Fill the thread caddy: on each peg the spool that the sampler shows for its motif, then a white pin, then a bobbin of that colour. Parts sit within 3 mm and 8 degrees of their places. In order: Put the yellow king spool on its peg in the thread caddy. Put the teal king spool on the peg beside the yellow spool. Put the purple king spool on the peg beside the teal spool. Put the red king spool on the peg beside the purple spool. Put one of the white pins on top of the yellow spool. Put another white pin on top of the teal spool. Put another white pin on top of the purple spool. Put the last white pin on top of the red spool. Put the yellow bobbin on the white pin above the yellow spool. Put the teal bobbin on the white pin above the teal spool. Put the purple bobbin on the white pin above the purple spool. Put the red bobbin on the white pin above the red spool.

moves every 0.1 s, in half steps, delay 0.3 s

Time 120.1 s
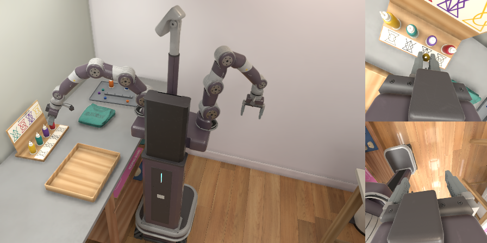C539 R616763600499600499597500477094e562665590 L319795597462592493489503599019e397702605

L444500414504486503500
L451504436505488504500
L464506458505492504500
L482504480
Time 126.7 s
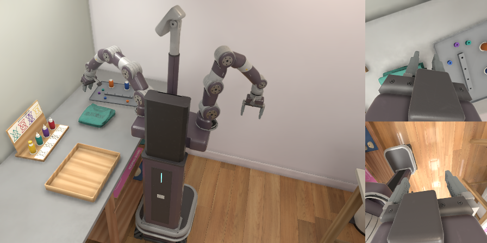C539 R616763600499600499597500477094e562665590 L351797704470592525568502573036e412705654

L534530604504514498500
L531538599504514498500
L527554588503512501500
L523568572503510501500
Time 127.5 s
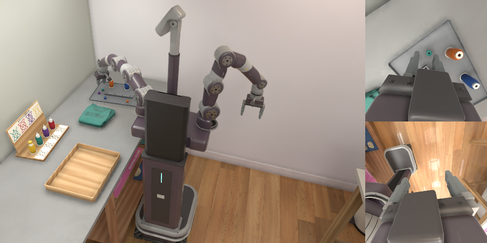C539 R616763600499600499597500477094e562665590 L364811743477592531581500559036e415731673

L502498499
hold
hold
hold
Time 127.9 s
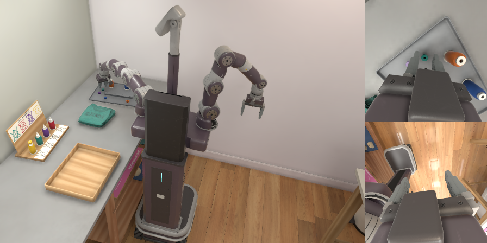C539 R616763600500600499597500477094e562665590 L365818746477592532582500558036e415740675

hold
hold
L500496496
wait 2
L501498497
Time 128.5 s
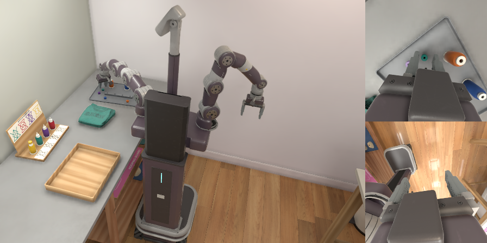C539 R616763600500600499597500477094e562665590 L365818746477592533582500558036e415739675

hold
L501498497
L501506497
L501514497
L501518497
L499518498500500500500
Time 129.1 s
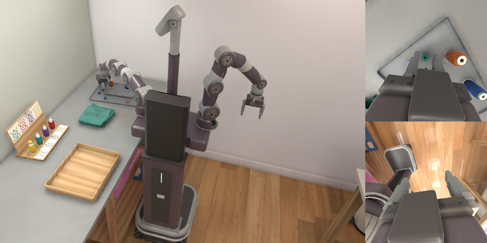C539 R616763600500600499597500477094e562665590 L364818745477592533582500558036e415739674

L501518497
L502514499
L502510499
hold
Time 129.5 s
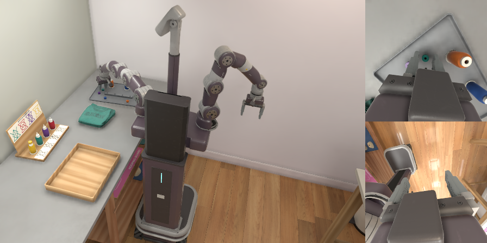C539 R616763600499600499597500477094e562665590 L364823745477592532582500558036e415743675

hold
L501498497500500500480
hold
hold
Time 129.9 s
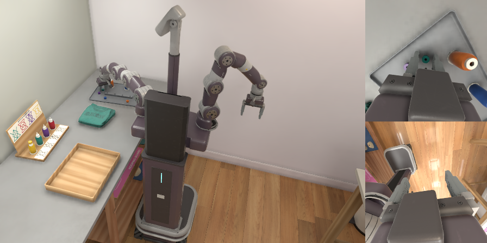C539 R616763600500600499597500477094e562665590 L364825745477592532582500558036e415745675

hold
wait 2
L501474497500500500504
L499446494
L495420478500496500500
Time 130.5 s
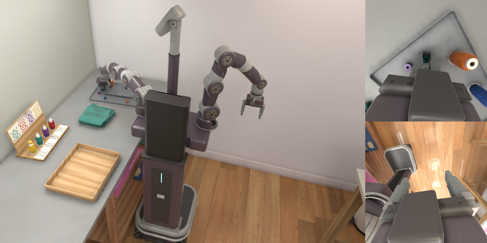C539 R616763600500600499597500477094e562665590 L364825745477592532582500558019e415746675

L490410457500494500500
L484416433500492500500
L478430418497490499500
L474446407497488499500
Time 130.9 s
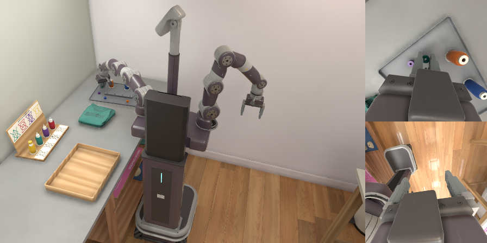C539 R616763600500600499597500477094e562665590 L364816744477592532581500559019e415735674

L472458399498486501500
L469468394498486501500
L468476392496484500500
L468482392496484500500
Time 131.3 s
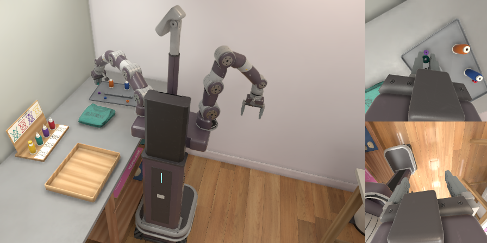C539 R616763600500600499597500477094e562665590 L359801728474592531577500564019e414715664

L467488393496484502500
Re499500498 L467492393496484502500e486468453
L466496391496482500500
L466498391496482500500
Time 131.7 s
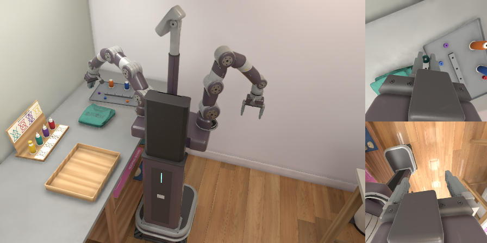C539 R616763600500600499597500477094e562665590 L352796705470592527569501572019e412703653

L466498391496482502500
L467500390496482502500
L466500391496482500500
L464498392496482500500
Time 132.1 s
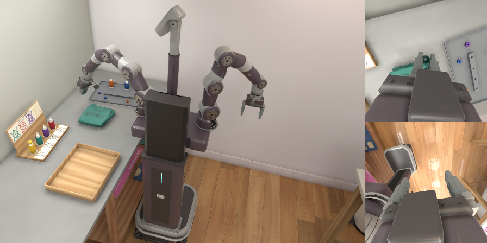C539 R616763600500600499597500477094e562665590 L345795683467592521560503580019e409698642

L465498389496480502500
L465500389496480502500
L466500391497480499500
L464498392497478499500
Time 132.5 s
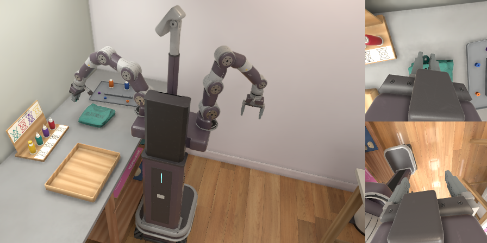C539 R616763600500600499597500477094e562665590 L337795657464592514547505588019e405696630

L462498393498478501500
L460498394498478501500
L460498394498476501500
L458500393498474501500
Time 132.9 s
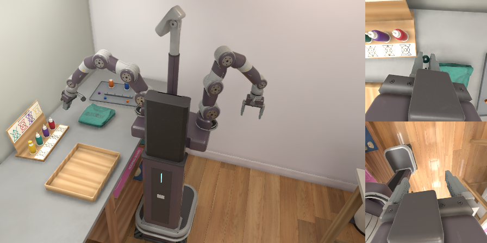C539 R616763600499600499597500477094e562665590 L329795634462592508534506594019e402697619

L457500396500474500500
L453498398501472502500
L450498400502470504500
L445500404504468503500
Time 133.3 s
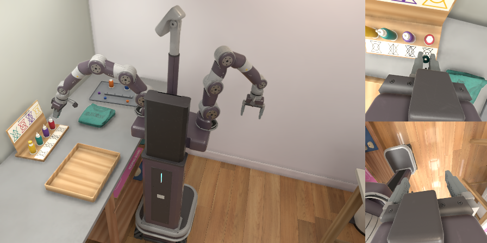C539 R616763600499600499597500477094e562665590 L320795612461592501517506598019e397701610

L444502414505468502500
L453504435505474502500
L468506458504482503500
L485504481502490504500
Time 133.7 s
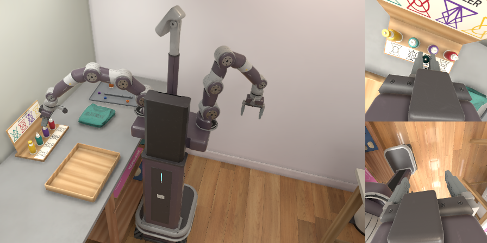C539 R616763600499600500597500477094e562665590 L309795591462592495495503600019e391711601

hold
hold
L501496502
hold
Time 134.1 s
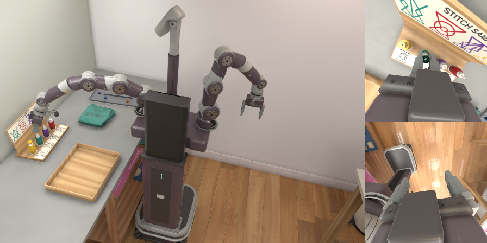C539 R616763600500600500597500477094e562665590 L303797584461592494484500599019e388717598

hold
hold
L503498501
L504498503
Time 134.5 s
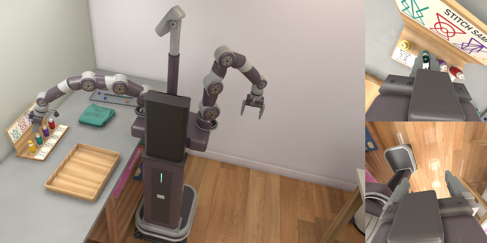C539 R616763600500600500597500477094e562665590 L302796584461592494484500599019e388717598

hold
L502498504
hold
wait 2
L504504500
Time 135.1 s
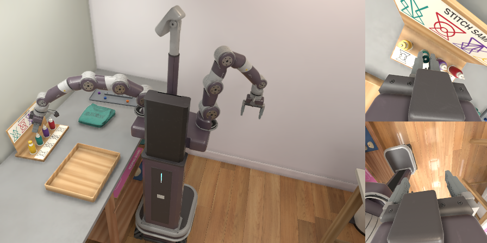C539 R616763600500600500597500477094e562665590 L303797584461592494484500599019e388717598

L505510502
L504512503
L503512501
L503512501
L503514501
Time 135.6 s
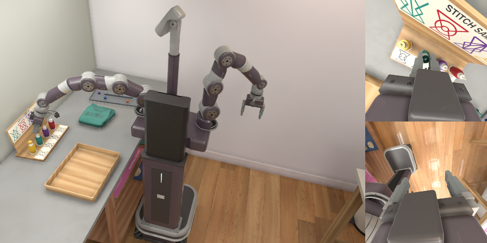C539 R616763600500600500597500477094e562665590 L303799584461592494484500599019e388718598

L501512502
L501510502
L503506501
L503504501
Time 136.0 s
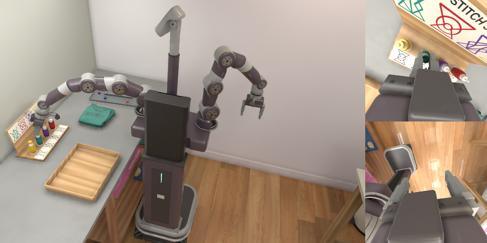C539 R616763600500600500597500477094e562665590 L303802584461592494484500599019e387719598

L503502501
hold
hold
L503498501500500500514
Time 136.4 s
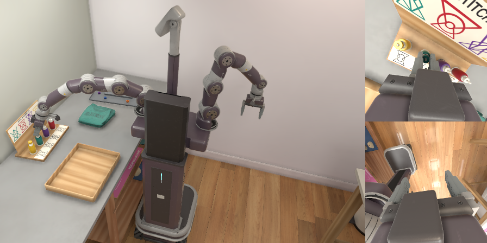C539 R616763600500600500597500477094e562665590 L303804584461592494484500599019e387721598

hold
hold
hold
hold
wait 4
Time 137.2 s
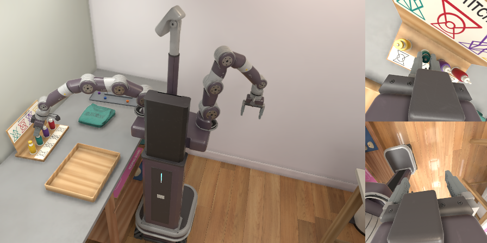C539 R616763600500600500597500477094e562665590 L303804584461592494484500599033e387721598

hold
L508478507500502500500
L516458516497506499500
L535458540495518498500
L554474566493528495500
L560486586494532494500
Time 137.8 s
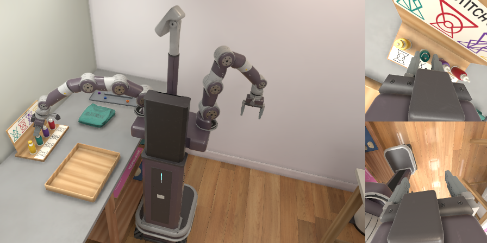C539 R616763600500600500597500477094e562665590 L304801585461592494485500599033e387719598

L558494594494532494504
L553498597495530496500
L550500600497528495500
L547500602500526496500
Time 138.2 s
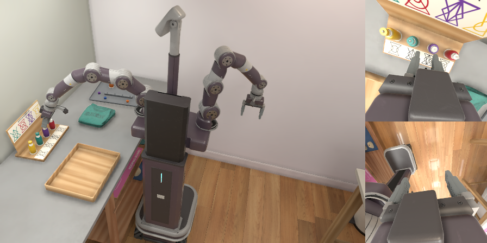C539 R616763600500600499597500477094e562665590 L314796599462593497504505600033e393707604

L543498604500524496500
L540498606500522496500
L539500604501522497500
L539500604503522496500
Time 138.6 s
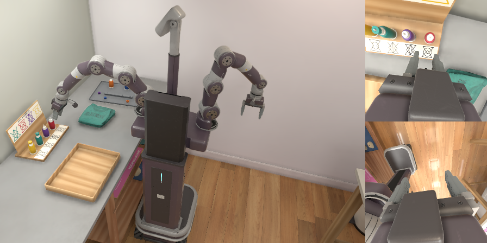C539 R616763600500600499597500477094e562665590 L324797620465594502524507597037e398700614

L538498607503520496500
L536498608503520496500
L535500606503520496500
L535500606502518499500
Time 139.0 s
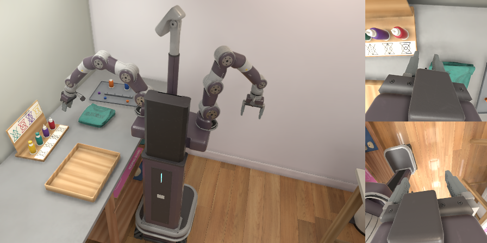C539 R616763600500600499597500477094e562665590 L333796645468594508541506591037e403698626

L535498606502518499500
L535498606503518496500
L534500604503516496500
L534502604503516496500
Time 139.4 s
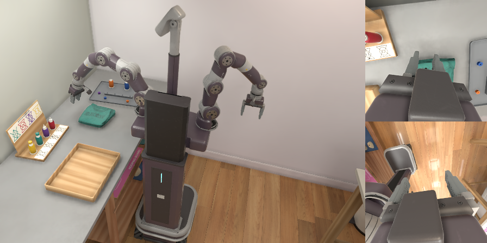C539 R616763600500600499597500477094e562665590 L339797665470595512551505586037e405698634

L535504606503516496500
L534506604503516496500
L534510604502516499500
L533516603502516499500
